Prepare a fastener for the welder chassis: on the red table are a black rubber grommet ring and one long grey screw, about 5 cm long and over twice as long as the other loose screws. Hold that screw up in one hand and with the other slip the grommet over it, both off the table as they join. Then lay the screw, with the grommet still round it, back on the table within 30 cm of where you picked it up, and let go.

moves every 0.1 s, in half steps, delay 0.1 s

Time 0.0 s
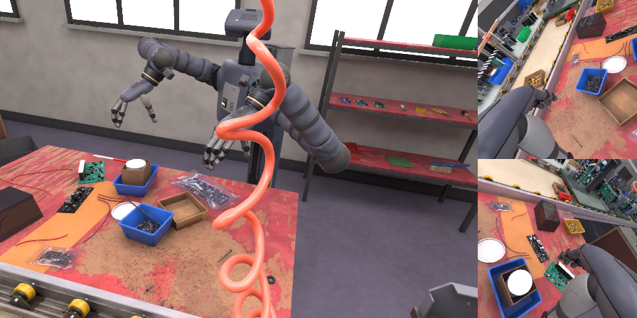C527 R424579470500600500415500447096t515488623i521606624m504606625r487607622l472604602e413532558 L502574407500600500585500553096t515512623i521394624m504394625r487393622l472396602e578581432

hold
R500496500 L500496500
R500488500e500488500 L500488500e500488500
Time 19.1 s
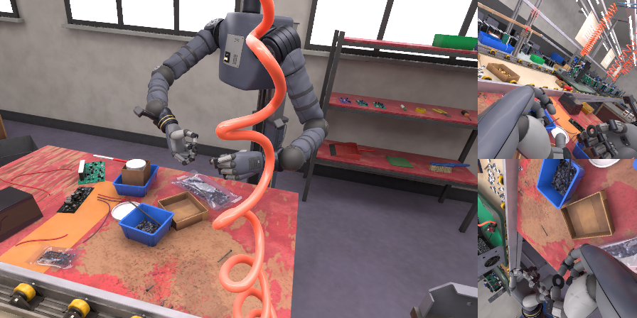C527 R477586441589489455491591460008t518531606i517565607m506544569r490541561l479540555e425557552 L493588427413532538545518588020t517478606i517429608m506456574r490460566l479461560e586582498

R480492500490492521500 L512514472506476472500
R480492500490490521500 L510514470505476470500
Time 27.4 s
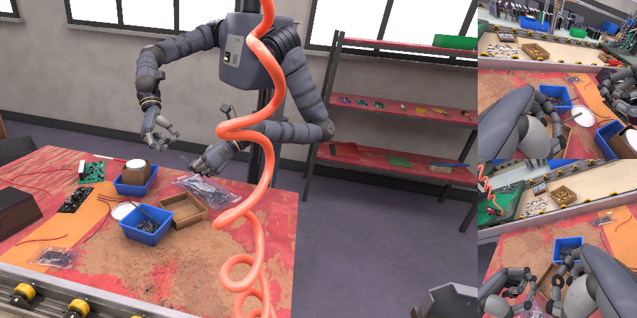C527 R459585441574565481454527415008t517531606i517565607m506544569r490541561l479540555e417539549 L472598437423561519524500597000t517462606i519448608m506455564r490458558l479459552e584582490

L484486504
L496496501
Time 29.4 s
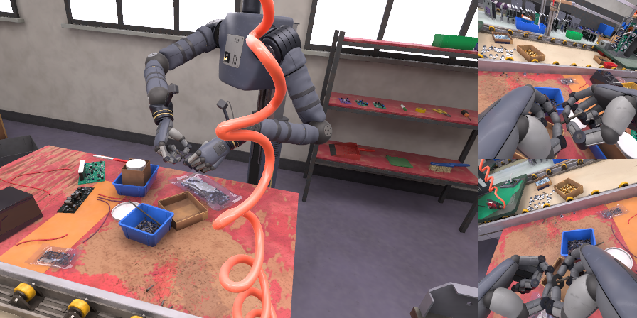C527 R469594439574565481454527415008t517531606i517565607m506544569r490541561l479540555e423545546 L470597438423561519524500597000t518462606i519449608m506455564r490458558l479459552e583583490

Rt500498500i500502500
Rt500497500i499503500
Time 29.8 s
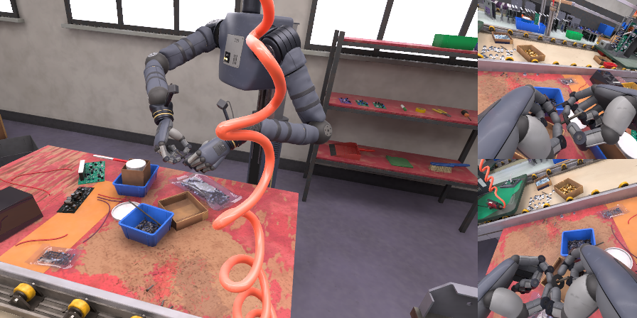C527 R469594439574565481454527415012t517529606i517567607m506544569r490541561l479540555e423545546 L470597438423561519524500597000t518462606i519449608m506455564r490458558l479459552e583583490

Ri500503500m500500503r500500502l500500502
Rm500500504r500499503
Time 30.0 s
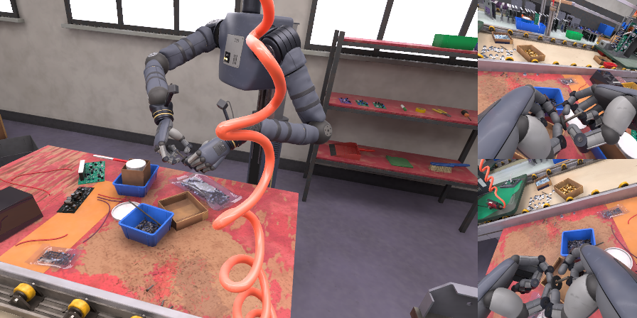C527 R469594439574565481454527415017t517525606i517570608m506544569r490541561l478540556e423545546 L470597438423561519524500597000t518462606i519449608m506455564r490458558l479459552e583583490

Rm500500504r500499503l500500502
Rr500500502
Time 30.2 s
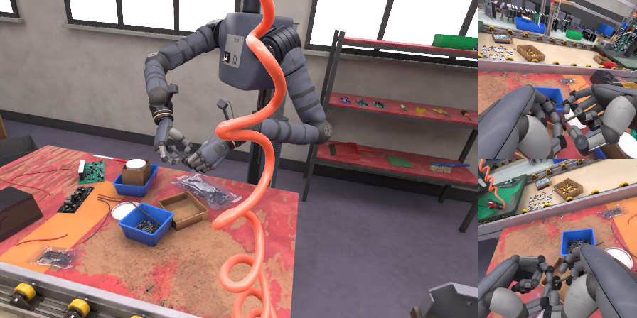C527 R469594439574565481454527415018t517524606i517571608m506544572r490541563l478540557e423545546 L470597438423561519524500597000t518462606i519449608m506455564r490458558l479459552e583583490

R493494501m500500502r500500502l500500501 L504504499
R480484505 L513512496
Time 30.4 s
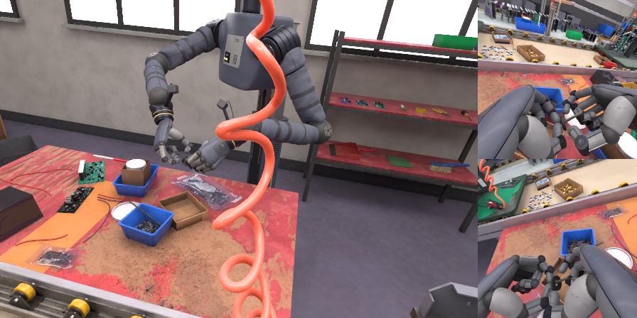C527 R469594439574565481454527415019t517524606i517571608m506544573r490540565l478540558e422545546 L470597438423561519524500597000t518462606i519449608m506455564r490458558l479459552e583583490

R467472509l500499501 L521516490e523482498
R459462512 L524516485500496500500e520484497
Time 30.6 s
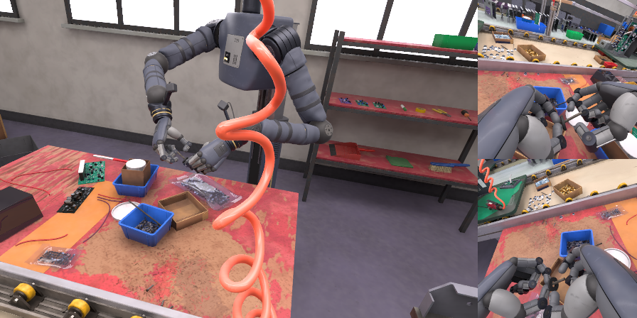C527 R466592439574565481454527415019t517524606i517571608m506544574r490540566l478540558e420544548 L472598437423561519524500597000t518462606i519449608m506455564r490458558l479459552e585581490

R453458512t500499500 L527520474499492499500
R450456512l501500501 L535526461500490497500
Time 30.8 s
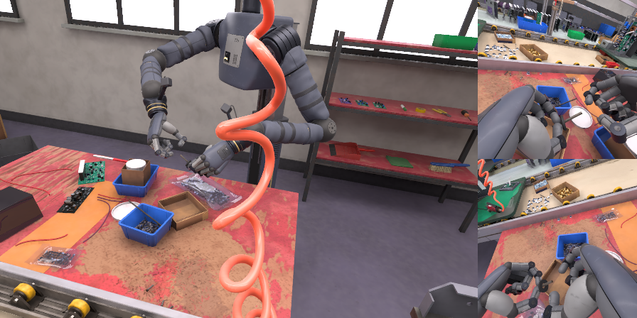C527 R461587441574565481454527415019t517524606i517571608m506544574r490540566l478539559e418541550 L474600435423561518522500597000t518462606i519449608m506455564r490458558l479459552e587580490

R455460511 L542530448500486497500
R466470508 L548534437500482497500
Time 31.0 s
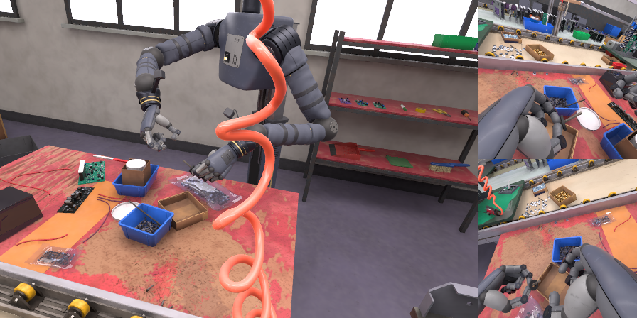C527 R456583442574565481454527415019t517523606i517571608m506544574r490540566l478539559e415539552 L478603430423562515519500598000t518462606i519449608m506455564r490458558l479459552e588579490

R480482505 L553536432500480494500
L553536429500480494500
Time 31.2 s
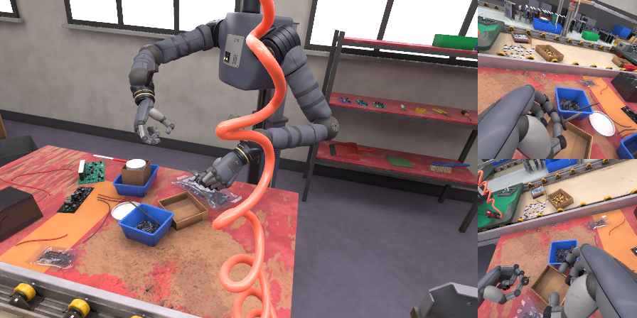C527 R453580443574565481454527415019t517523606i517571608m506544574r490540566l479539560e414538553 L484607422423563509511499599000t518462606i519449608m506455564r490458558l479459552e589579490

L552536430499478496500
L552534430499478496500
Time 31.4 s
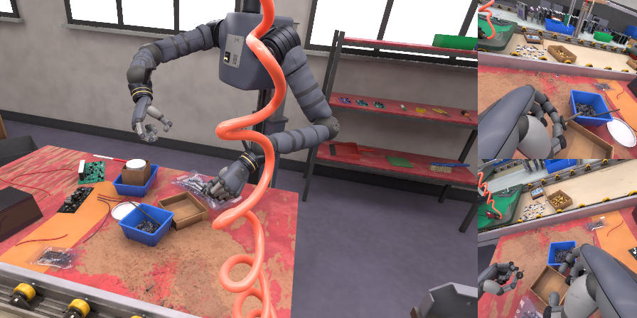C527 R452579443574565481454527415019t517523606i517571608m506544574r490540566l479539560e414538553 L489611414424565504504499600000t518462606i519449608m506455564r490458558l479459552e588579490

L552536430500480494500
L551534429499480496500
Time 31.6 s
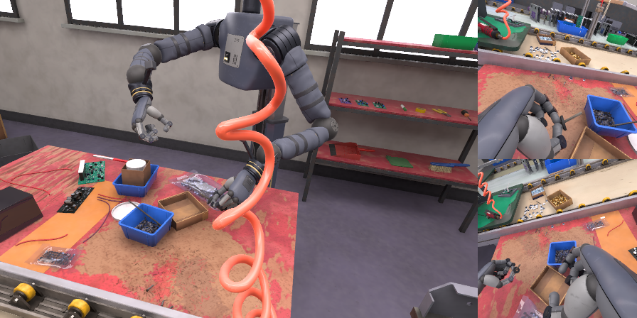C527 R452579443574565481454527415019t517523606i517571608m506544574r490540566l479539560e414538553 L495615406425566497496499600000t518462606i519449608m506455564r490458558l479459552e587580489

L551536432500480494500e483508486
L548542437502480490500e479510484
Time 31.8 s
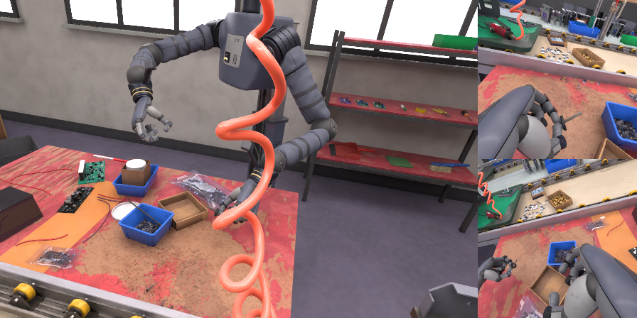C527 R452579443574565481454527415019t517523606i517571608m506544574r490540566l479539560e414538553 L501619398426567492489500599000t518462606i519449608m506455564r490458558l479459552e585581487

L536542451502484484500
L520542469503490477500
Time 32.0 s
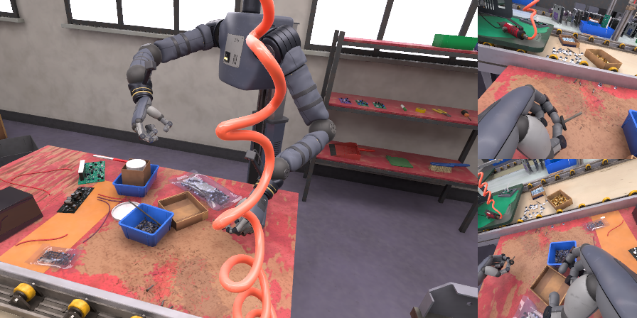C527 R452579443574565481454527415019t517523606i517571608m506544574r490540566l479539560e414538553 L506624391430570487482500598000t518462606i519449608m506455564r490458558l479459552e583582485

L509540486505496473500
L501538496505498473500
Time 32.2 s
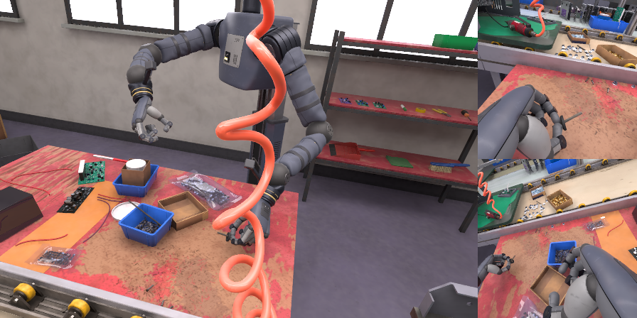C527 R452580443574565481454527415019t517523606i517571608m506544574r490540566l479539560e414538553 L508629389437576487479500598000t518462606i519449608m506455564r490458558l479459552e579583484

L499532501505498473500
L497524500506500475500t500498499
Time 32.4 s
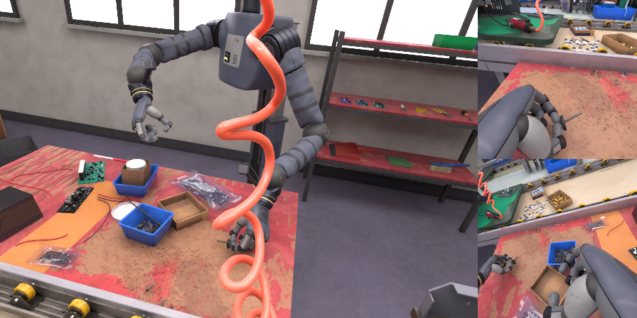C527 R452580443574565481454527415019t517523606i517571608m506544574r490540566l479539560e414538553 L508633389444582488479500598000t518462606i519449608m506455564r490458558l479459552e576585483

L496516499508500473500
L496508499506500472500
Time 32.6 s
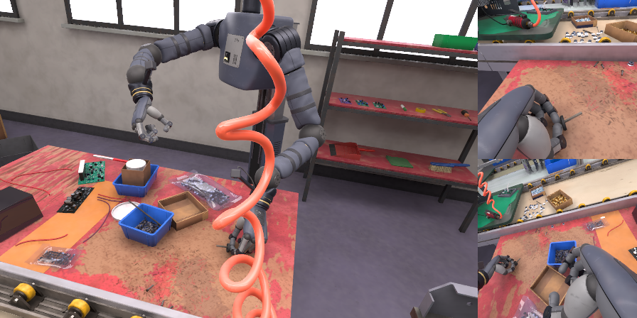C527 R452579443574565481454527415019t517523606i517571608m506544574r490540566l479539560e414538553 L508636389453587490479500598000t517462606i519449608m506455564r490458558l479459552e574586481

L494502500505500470500
L493498498505500470500
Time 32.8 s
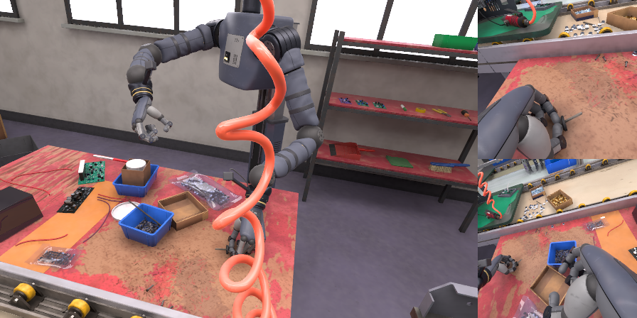C527 R452580443574565481454527415019t517523606i517571608m506544574r490540566l479539560e414538553 L508637389462592492479500598000t517462606i519449608m506455564r490458558l479459552e571586479

L493498498506500472500
L494498500508500473500e482496467
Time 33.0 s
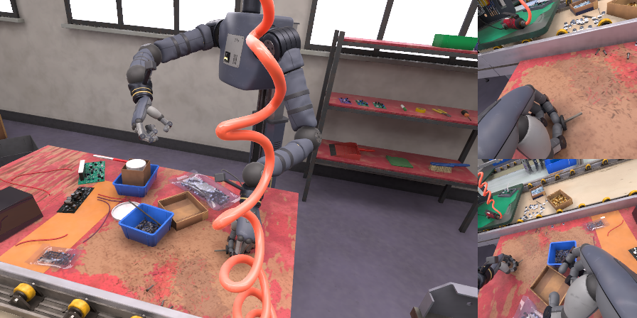C527 R452579443574565481454527415019t517523606i517571608m506544574r490540566l479539560e414538553 L508637388473596494479500598000t517462606i519449608m506455564r490458558l479459552e569586476

L496498499506500477500
L497500500503500483500
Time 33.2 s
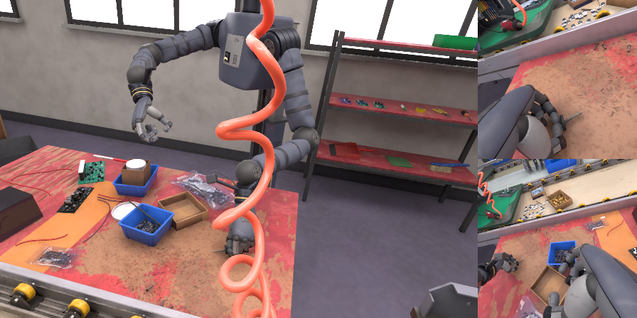C527 R452580443574565481454527415019t517523606i517571608m506544574r490540566l479539560e414538553 L507636389482598496479500598000t517463606i519449607m506455564r490458558l479459552e567586473

L499500501502500490500
L500500500501500496500
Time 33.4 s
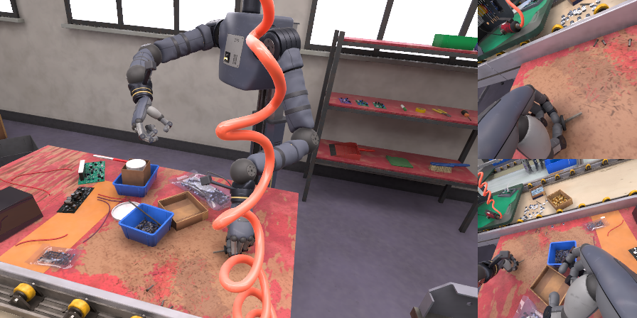C527 R452580443574565481454527415019t517523606i517571608m506544574r490540566l479539560e414538553 L507637389487599497479500598000t517463606i519449607m506455564r490458558l479459552e566586472

hold
hold
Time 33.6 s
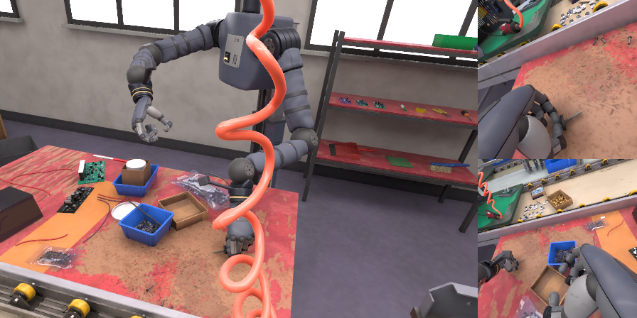C527 R452579443574565481454527415019t517523606i517571608m506544574r490540566l479539560e414538553 L508636389488599497479500598000t517463606i519449607m506455564r490458558l479459552e566586471

hold
Lt500499500i500502498
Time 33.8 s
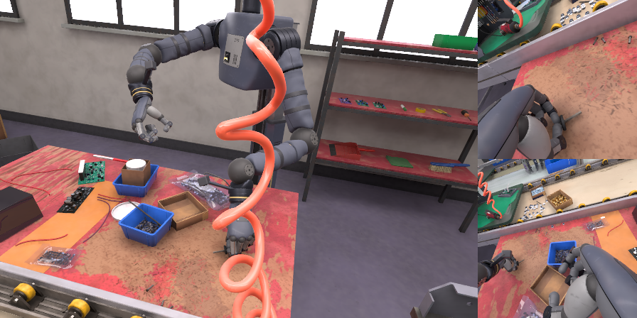C527 R452579443574565481454527415019t517523606i517571608m506544574r490540566l479539560e414538553 L508636388488599497479500598000t517463606i519449607m506455564r490458558l479459552e566586471

Lt500500499i500501500
Lt500502500i500498500
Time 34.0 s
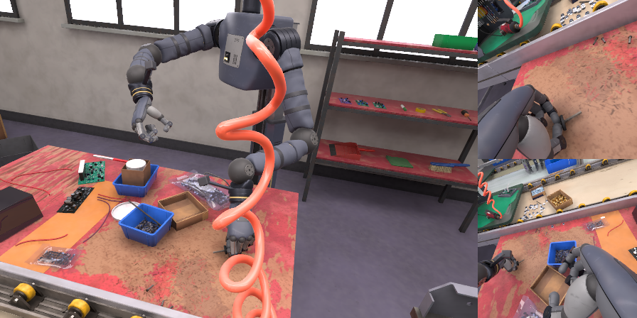C527 R452579443574565481454527415019t517523606i517571608m506544574r490540566l479539560e414538553 L508636389488599497479500598000t517463606i519449607m506455564r490458558l479459552e566586471

Lt500503500i500497500
Lt500505502i499495500
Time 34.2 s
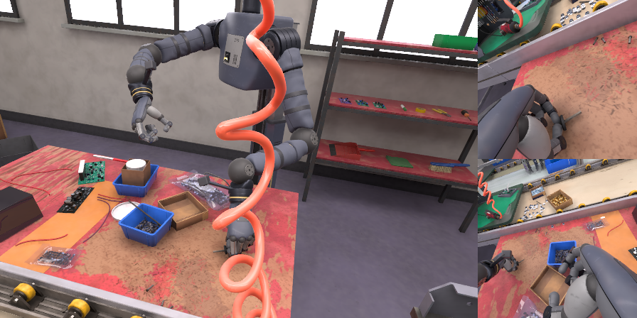C527 R452580443574565481454527415019t517523606i517571608m506544574r490540566l479539560e414538553 L508637388488599497479500598000t517464606i519448607m506455564r490458558l479459552e566586471

Lt500506500i499491500m500500502r500500502l500501502
Lt500502500m500501506r500502503l500501504
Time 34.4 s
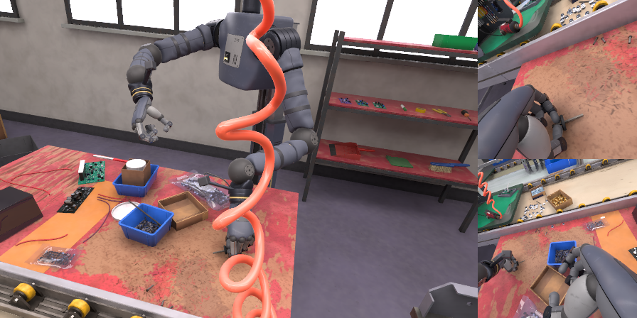C527 R452580443574565481454527415019t517523606i517571608m506544574r490540566l479539560e414538553 L508637389488599497479500598002t517467607i519445607m506455564r490458558l479459552e566586471

Lm500500505r500503504l500501503
Lm500500506r500502504
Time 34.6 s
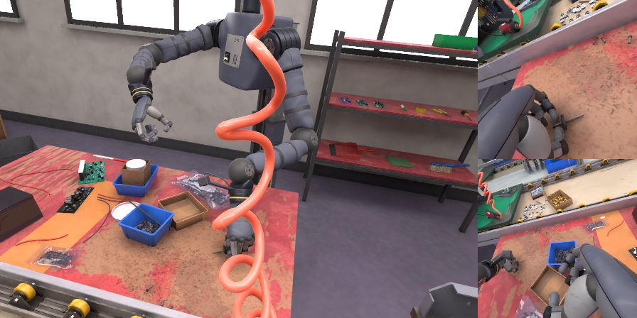C527 R452580443574565481454527415019t517523606i517571608m506544574r490540566l479539560e414538553 L508637389488599497479500598006t517468606i518439607m506456568r490459560l478460555e566586471

Lm500500505r500501503l500500502
L500494500
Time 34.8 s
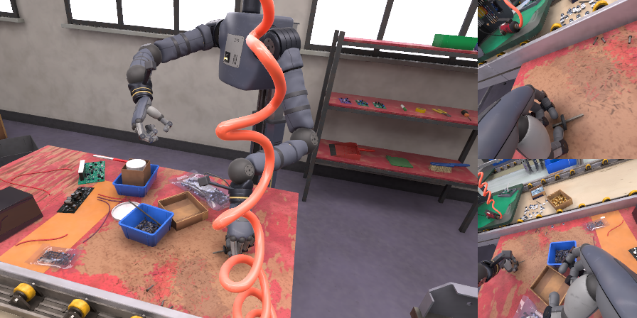C527 R452580443574565481454527415019t517523606i517571608m506544574r490540566l479539560e414538553 L508637389488599497479500598006t517468606i518438607m506456571r490460562l478460555e566586471

L500484500r500500502
L501474501r500500502l500500502
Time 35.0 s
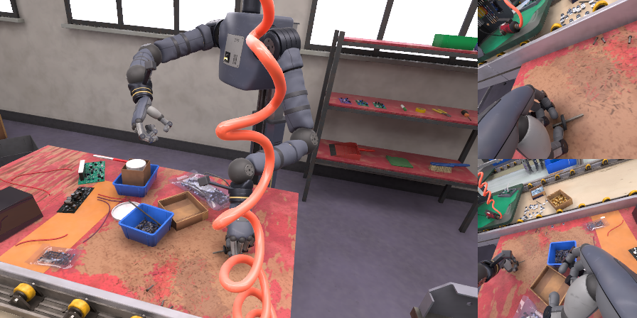C527 R452580443574565481454527415019t517523606i517571608m506544574r490540566l479539560e414538553 L507636389488599497479500598005t517468606i518438607m507456573r490461563l478460557e566586471

L501468501
L503460500
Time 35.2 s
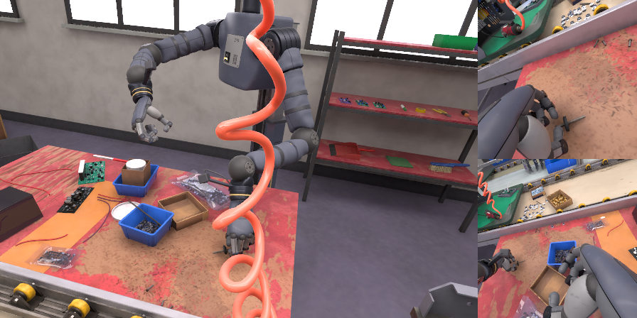C527 R452580443574565481454527415019t517523606i517571608m506544574r490540566l479539560e414538553 L508633389488599497479500598005t517468606i518438607m507456574r490461565l478460558e567585471

L503448500r500499501l501500501
L504440501
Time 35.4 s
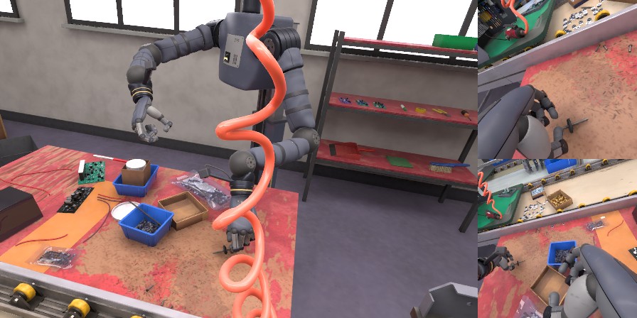C527 R452580443574565481454527415019t517523606i517571608m506544574r490540566l479539560e414538553 L508628389488599497479500598005t517468606i518438607m507456574r490461565l478460559e567584470

L503440500l501501501
L501450501e509488483
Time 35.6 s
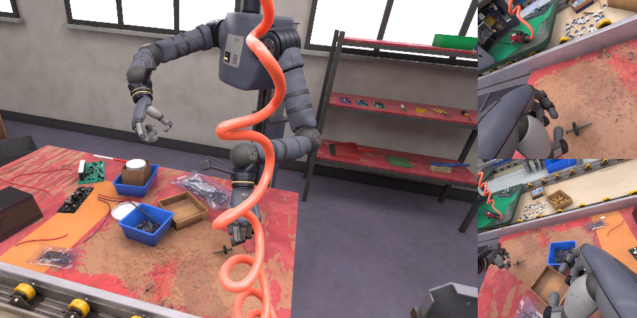C527 R452580443574565481454527415019t517523606i517571608m506544574r490540566l479539560e414538553 L508623389488599497479500598005t517468606i518438607m507456574r490460566l479460559e568584470

L501462501
L501476501
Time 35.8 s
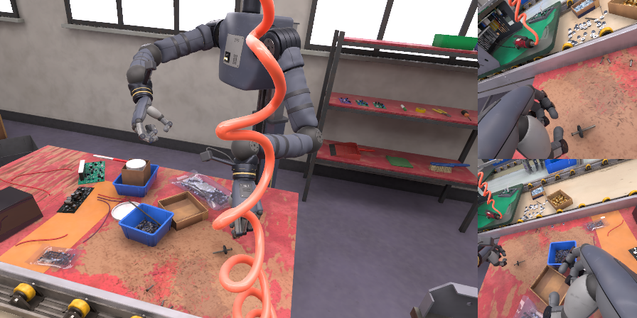C527 R452579443574565481454527415019t517523606i517571608m506544574r490540566l479539560e414538553 L509616389488599497479500598005t517468606i518438607m507456574r490460566l479461560e569582467

L500490500
hold
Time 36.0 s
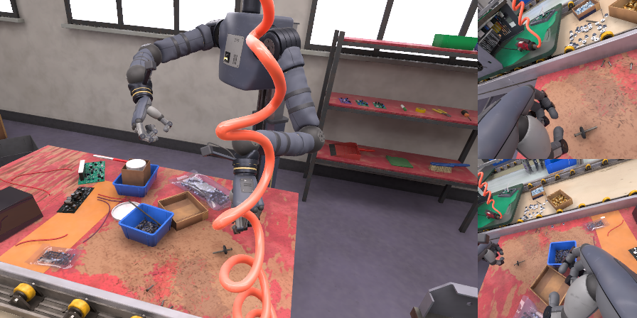C527 R452580443574565481454527415019t517523606i517571608m506544574r490540566l479539560e414538553 L509614389488599497479500598005t517468606i518438607m507456574r490460566l479461560e569582467

hold
hold
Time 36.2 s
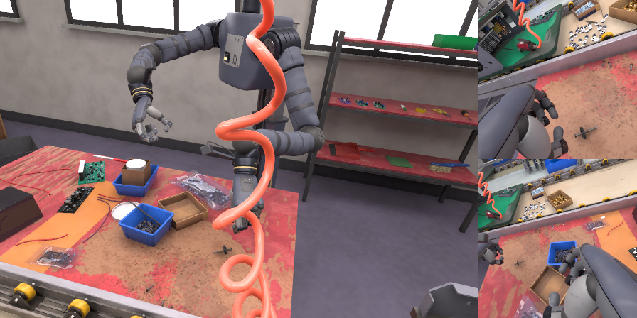C527 R452580443574565481454527415019t517523606i517571608m506544574r490540566l479539560e414538553 L509614389488599497479500598005t517468606i518438607m507456574r490460566l479461560e569582467

hold
hold
